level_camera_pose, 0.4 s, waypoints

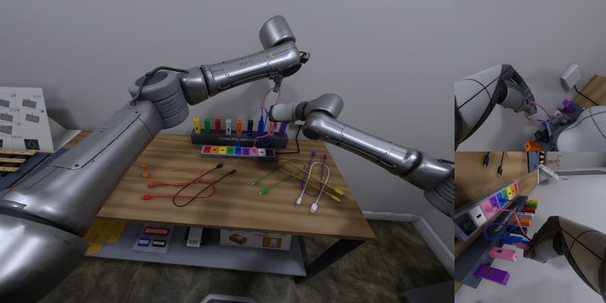R 206 381 625, 6 60 80, -99 -3 10, 0, tips 18 46 135, 21 56 136, 7 47 76, -11 44 68. L 196 263 650, 5 99 13, -38 14 -92, 0, tips 19 -47 123, 20 -57 124, 7 -49 68, -11 -47 60. Base. Head 4 42. Camera 557, 0 68 74, 100 0 0
R551595406506560580401497510000t500500500i500500500m500500500r500500500 L549566413505599513462514408000t500500500i500500500m500500500r500500500 B500500500 E500500

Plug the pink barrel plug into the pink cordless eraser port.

Rt501512496i499487495m500500495r500501495 Lt501490496i502511494
